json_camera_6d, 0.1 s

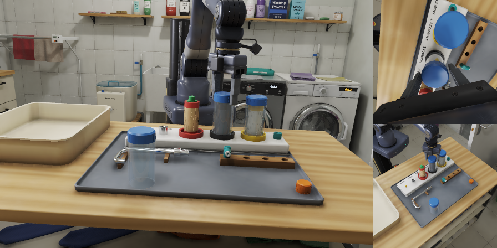R 107 -73 857, -3 96 28, 54 25 -80, 67. Camera 318, 3 -96 -28
{"arm": {"position": [0.107, -0.073, 0.857], "rotation": [0.841, -0.124, 0.527, 0.540, 0.254, -0.802], "gripper": 0.067}}

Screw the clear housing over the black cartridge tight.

{"arm": {"position": [0.107, -0.073, 0.857], "rotation": [0.489, -0.228, 0.842, 0.872, 0.167, -0.461], "gripper": 0.067}}
